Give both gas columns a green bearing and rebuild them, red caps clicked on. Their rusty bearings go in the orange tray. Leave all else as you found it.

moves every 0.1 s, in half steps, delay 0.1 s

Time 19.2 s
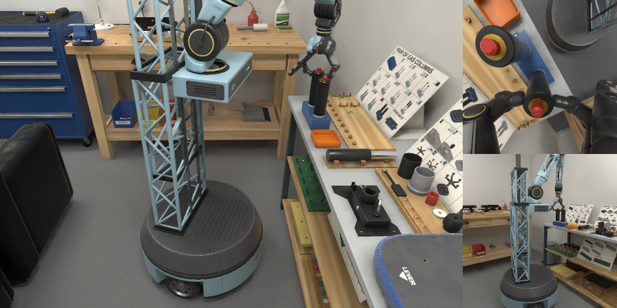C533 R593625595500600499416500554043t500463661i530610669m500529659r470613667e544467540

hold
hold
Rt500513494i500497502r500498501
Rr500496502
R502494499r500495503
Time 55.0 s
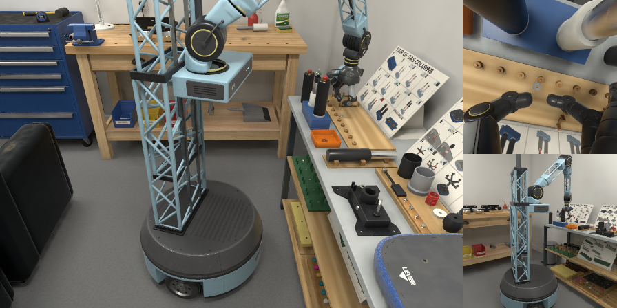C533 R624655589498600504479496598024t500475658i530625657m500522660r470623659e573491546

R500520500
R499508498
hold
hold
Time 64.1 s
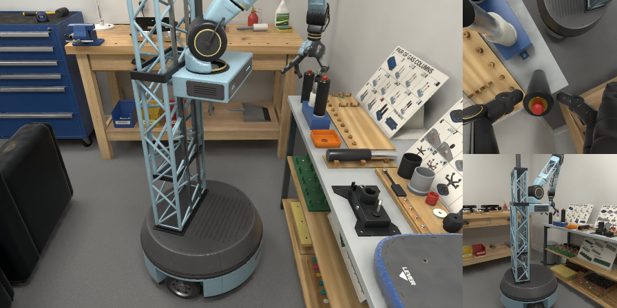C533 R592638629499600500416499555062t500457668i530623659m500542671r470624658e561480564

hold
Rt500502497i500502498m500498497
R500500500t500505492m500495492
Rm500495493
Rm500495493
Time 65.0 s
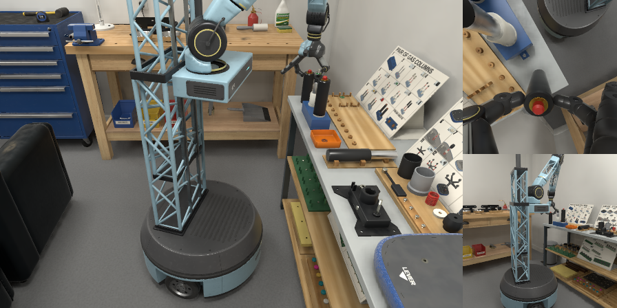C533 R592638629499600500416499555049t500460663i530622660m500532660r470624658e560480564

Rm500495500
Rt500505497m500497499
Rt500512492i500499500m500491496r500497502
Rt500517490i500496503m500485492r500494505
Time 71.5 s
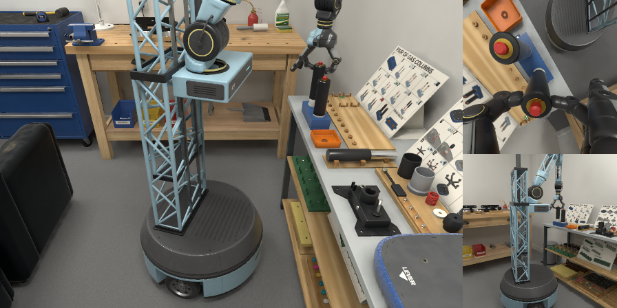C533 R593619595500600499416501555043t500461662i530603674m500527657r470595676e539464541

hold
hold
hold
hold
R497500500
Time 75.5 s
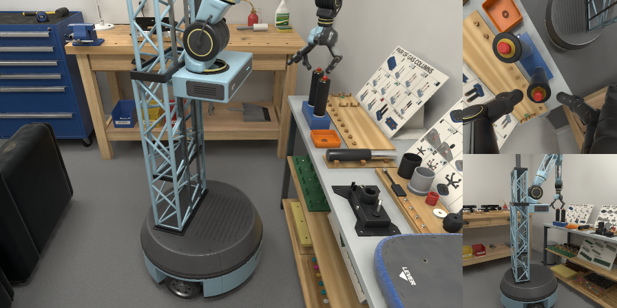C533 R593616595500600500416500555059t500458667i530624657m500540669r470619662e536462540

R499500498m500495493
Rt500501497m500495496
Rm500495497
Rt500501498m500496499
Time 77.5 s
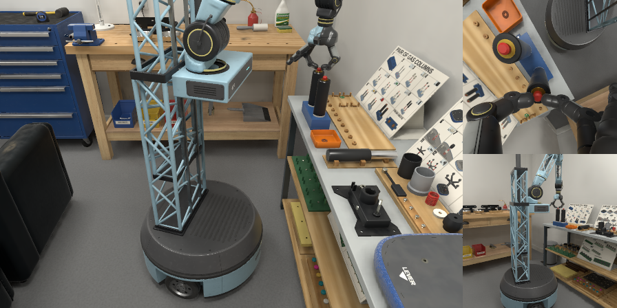C533 R593616595500600500416500555011t500479658i530625657m500512661r470623658e536462539

Rt500501498i500497503m500495497r500499500
Rt500502498i500493506m500491496r500495504
Rt500504498i500493506m500491496r500492507
Rt500505498i500492506r500493505
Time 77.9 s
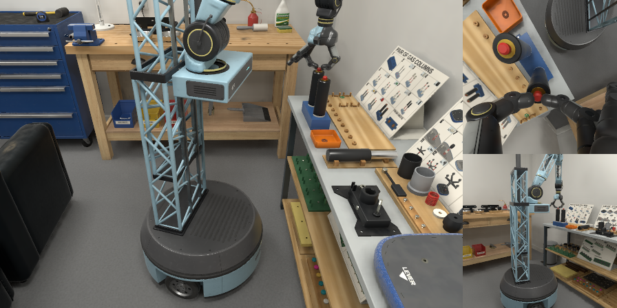C533 R593616595500600500416500555010t500478658i530621661m500512660r470617664e536462539

R500502500i500492506r500494504
R500504500i500492506r500495503
R500506500t500506497i500492505r500492505
R499506498i500492505r500492505
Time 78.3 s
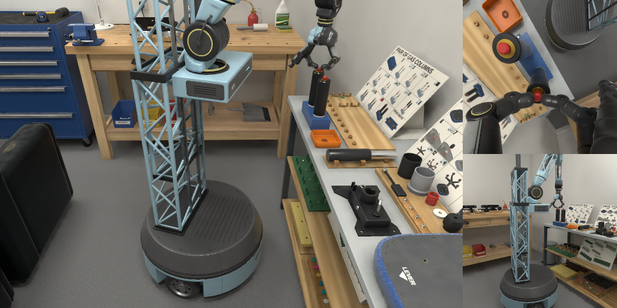C533 R593616595500600500416500555010t500479658i530610668m500512660r470608669e536462540

R499506498i500492505r500492504
Ri500492505r500495503
R500504500i500493504r500496502
R500500500r500496502
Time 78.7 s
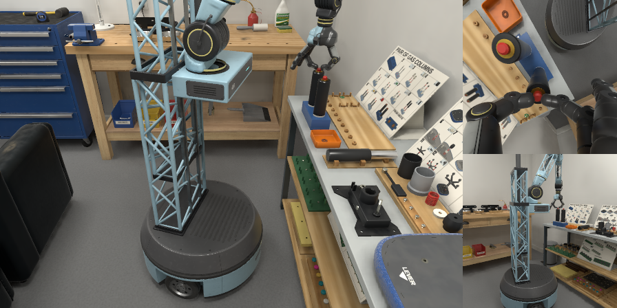C533 R593616595500600500416500555010t500479658i530602673m500512660r470601674e536462540

R500498500
R500496497
Ri500498501r500498501
hold
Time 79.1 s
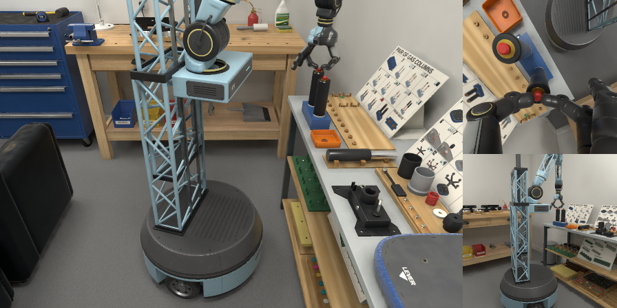C533 R593616594500600500416500555010t500479658i530598675m500512661r470597675e536462539

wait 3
Rt500503498m500494497r500499500
Rt500501499m500499499r500499500
R500498500t500499500m500501500r500501500
Rr500501500
Rt500498500m500501500
Rt500498500m500502500
Rt500495500m500504500
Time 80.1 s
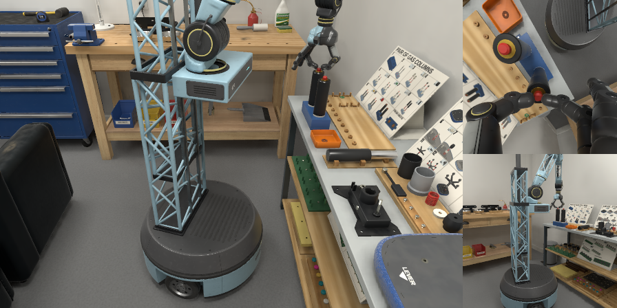C533 R593616595500600500416500555012t500478658i530597676m500513661r470597676e536462539

Rt500496500i500511494m500508500r500511494
Rt500499500i500516490r500519488
Rt500501500i500520487m500504499r500520487
Rt500503500i500515490r500515490
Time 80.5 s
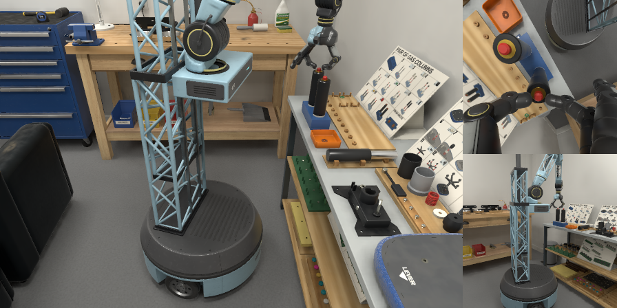C533 R593616595500600500416500555022t500475658i530612667m500520661r470613666e536462539

Rt500502500i500512491r500511492
Rr500506495
Ri500504497r500504497
hold
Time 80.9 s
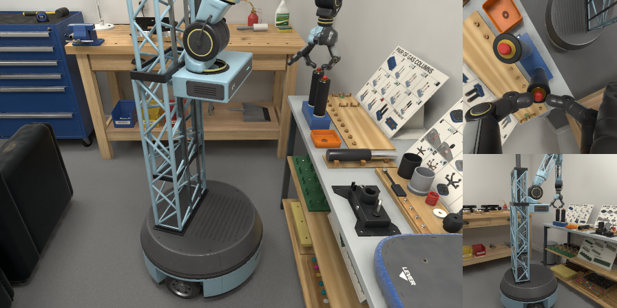C533 R593616595500600500416500555020t500477658i530623659m500520660r470623659e536462539

R500496500t500497500m500503500
R500484500t500496500m500504500r500501499
R500472497t500497500i500501499
R498466488
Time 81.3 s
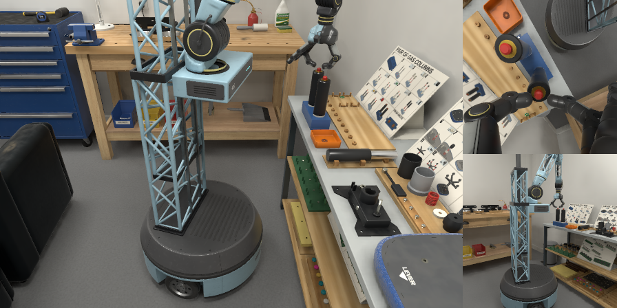C533 R593613594500600500416500555027t500474658i530624657m500524660r470623658e533461539

R499470470r500502498
R501482443
R502494419
R502506406
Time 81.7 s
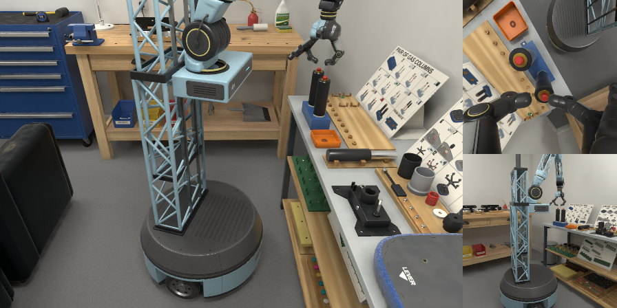C533 R594609584500600500416500555028t500473658i530625657m500524660r470623659e526458535

R502514412r500503497
R502518438
R501516466498500501500
R500508487
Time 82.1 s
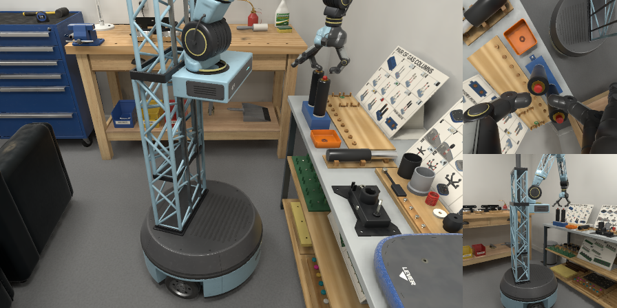C533 R594612570500600501416500555028t500473658i530625657m500524660r470623659e525459530

hold
hold
hold
R498514501
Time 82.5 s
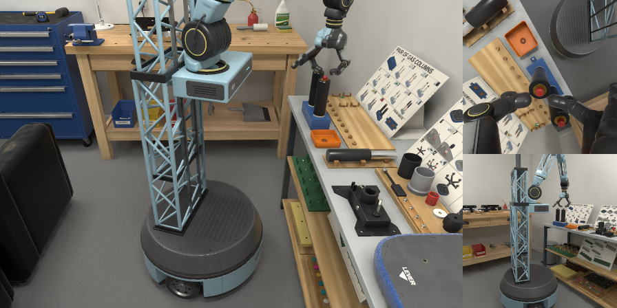C533 R594612569500600500416500554028t500473658i530625657m500524660r470622659e525459530

R496528501
R498534501
R500530500
R500518500
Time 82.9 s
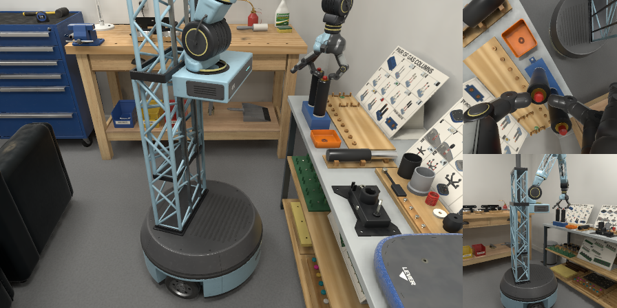C533 R594617570500600500416500555028t500473658i530625657m500524660r470622659e529460529

hold
hold
Rm500501501
R498500501t500503501m500498501r500502498
R498494501t500504501m500496501
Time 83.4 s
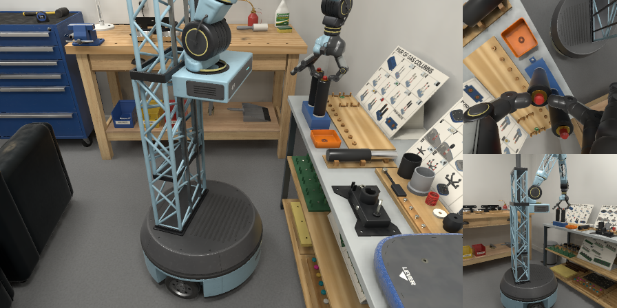C533 R594619570500600500416500555027t500474657i530625657m500524659r470622659e531461529

R498490501
R500488500t500504500m500495500
R500490500t500499500m500495500
Rm500495500
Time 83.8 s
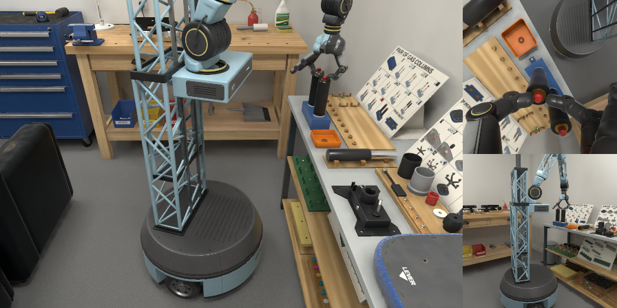C533 R594617570500600500416500555018t500478658i530625657m500519660r470621660e529460530

Rm500495500
Rm500495500
Rm500495500
Rm500495500
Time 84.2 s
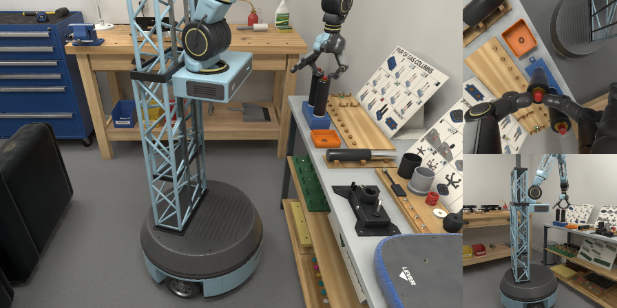C533 R594616570500600500416500555015t500476658i530625657m500514660r470621660e529460530

Rt500504499m500497499
Rt500505498i500496503m500496497r500501499
Rt500506498i500494505m500496497r500499500
Ri500494505r500499501
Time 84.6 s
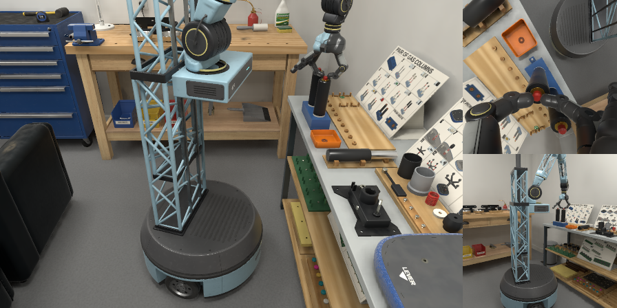C533 R594616570500600500416500555010t500478658i530621659m500511660r470620662e529460530

Ri500495504m500494498
Rt500504498i500495504m500493497r500501499
Rt500505498i500494504r500499500
Ri500494504m500492496r500498501
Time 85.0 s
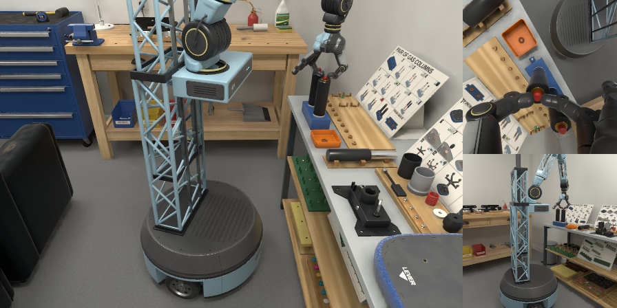C533 R594616570500600500416500555010t500478658i530616664m500511660r470618662e529460530

Rt500506497i500495504m500491495r500495503
Ri500496503m500490495r500492506
Rt500507497i500496503m500490494
R497502500i500496503m500489494r500493505
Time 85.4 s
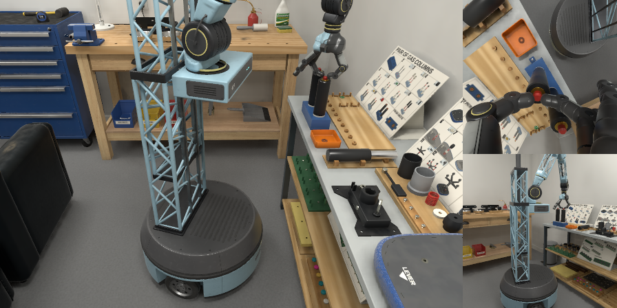C533 R594616570500600500416500555010t500478658i530610668m500511660r470612667e529460530

R494502502t500508496i500496502m500488493
R491500505
R492500506i500497501m500487492r500497501
R494498505t500509496i500496502m500486492r500497502
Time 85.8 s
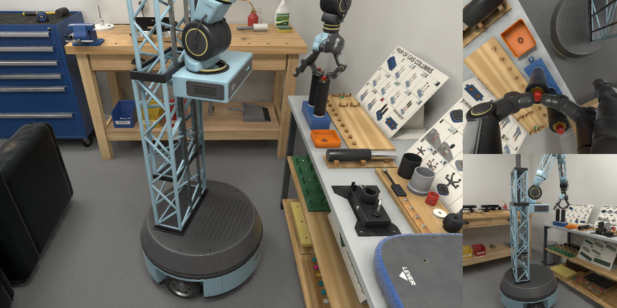C533 R592616571500600500416500555010t500478658i530605671m500512660r470606671e528460530

Rt500509495i500496502m500485491r500496502
R498496501t500511495i500496503m500483490r500495503
R498494501i500496502
R498492501t500512494i500496502m500482489r500495502
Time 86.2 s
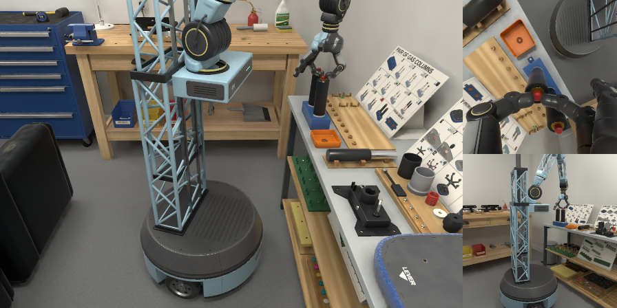C533 R592616571500600500416500555009t500479659i530601674m500511661r470601673e527460531

Ri500496502m500482488
R500492500i500497502r500496502
hold
hold
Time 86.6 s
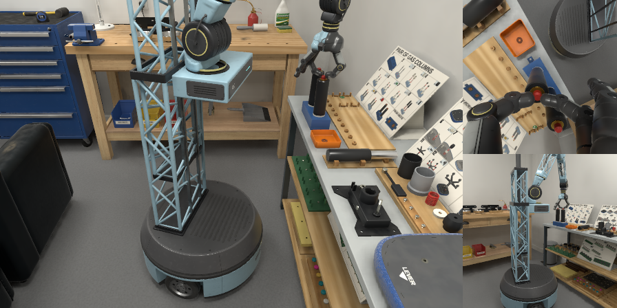C533 R592615571500600500416500555009t500479659i530597675m500511661r470597675e527459531

hold
R498494501i500499500r500498500
hold
R497494500
R497494500
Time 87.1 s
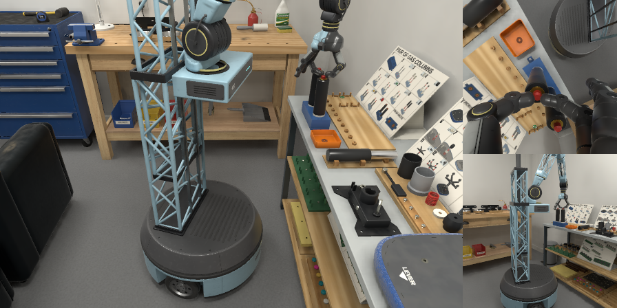C533 R592615571500600500416500555009t500479659i530595676m500511661r470594676e527459531

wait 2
R498494501
R497492502
hold
Rt500515492i500499500m500481488
hold
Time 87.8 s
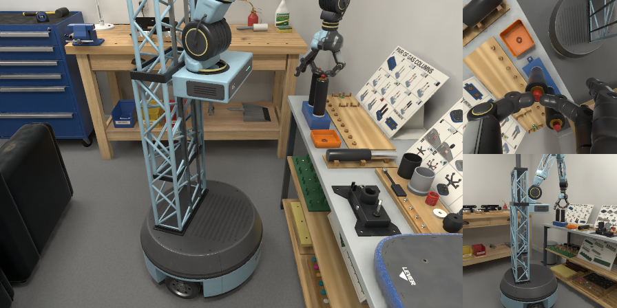C533 R592614572500600500416500555007t500479659i530595676m500508660r470594676e526459531

Rm500483490
R499500498
R502500496
R506502495
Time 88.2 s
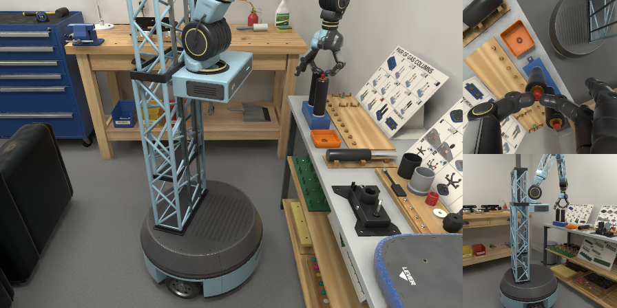C533 R592614571500600500416500555006t500479660i530594676m500509660r470594676e526459531

R509500493
R509500493
R506500495
hold
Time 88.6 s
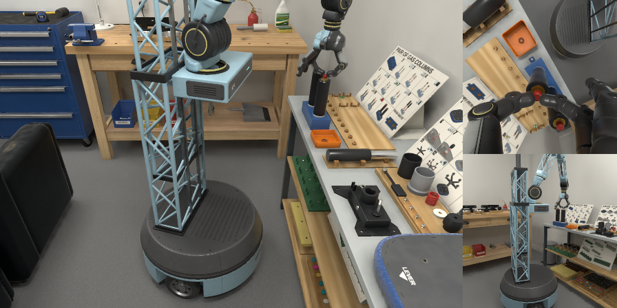C533 R593614570500600500416500555006t500479660i530594676m500509660r470594676e527459530

hold
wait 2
Rt500514491i500501500m500484491
hold
hold
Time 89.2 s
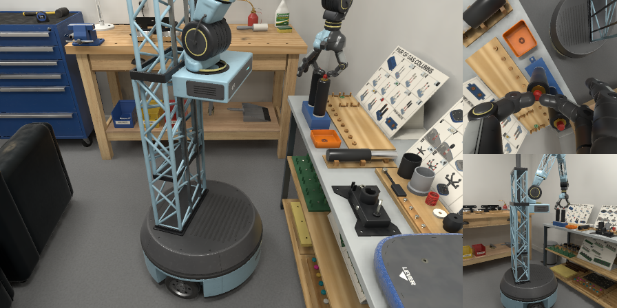C533 R593614570500600500416500555006t500479660i530595676m500509660r470594676e527459530

hold
hold
R498500501
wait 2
R500502500
hold
R500504500
hold
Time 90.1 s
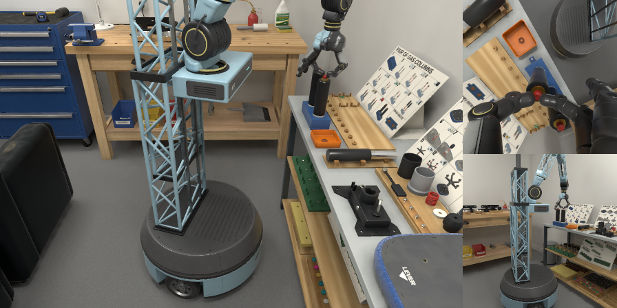C533 R593614570500600500416500555006t500479660i530595676m500509660r470594676e527459530

hold
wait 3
Rt500509494m500490495
Rt500502499m500498499
Rt500499500m500501500
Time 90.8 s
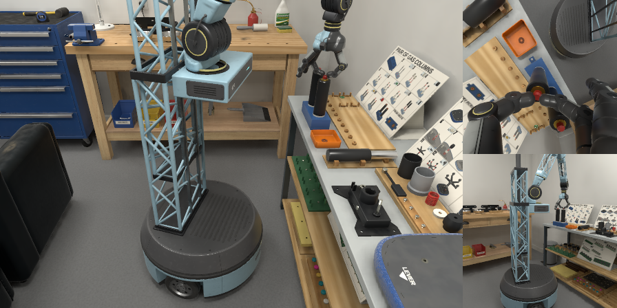C533 R593615570500600500416500555006t500479660i530595676m500509660r470594676e527460530

hold
Rt500498500m500501500
Rt500498500m500502500
Rt500496500i500504498m500506500r500504498
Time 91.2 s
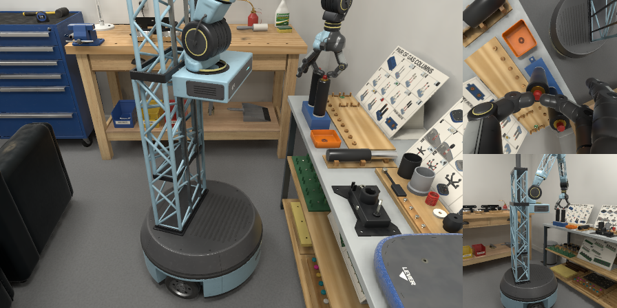C533 R593615570500600500416500555008t500478660i530595676m500510660r470594676e527460530

Rt500495499i500515492m500513500r500516492
Rt500493499i500520489m500517499r500520489
Rt500492499i500519488m500520499r500516490
Rt500490501i500514490m500521499r500515489
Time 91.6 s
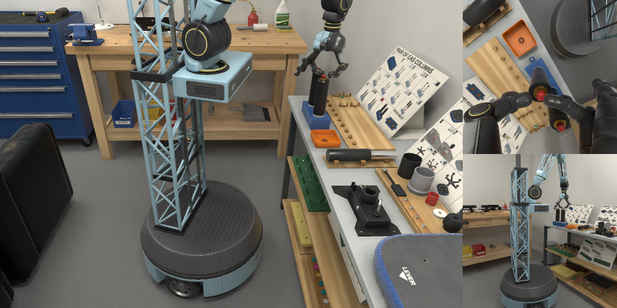C533 R593615570500600500416500555026t500473659i530612667m500522659r470610668e527460530

Rt500489503i500509492m500516500
Rt500488508i500506494m500508505
Rt500489512i500504497m500504511r500504497
Rt500493509m500502510r500503498
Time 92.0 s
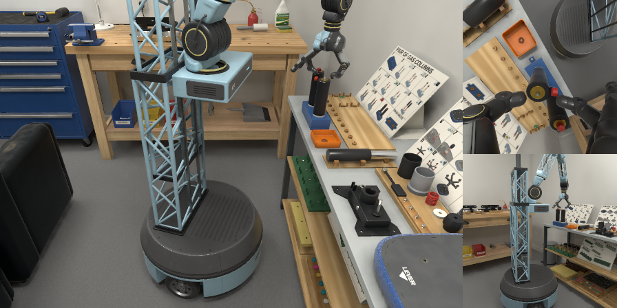C533 R593615570500600500416500555058t500460664i530622659m500541662r470622659e527460530

Rt500498504
Rt500500499m500499502
Rt500498499m500499501
Rt500501498
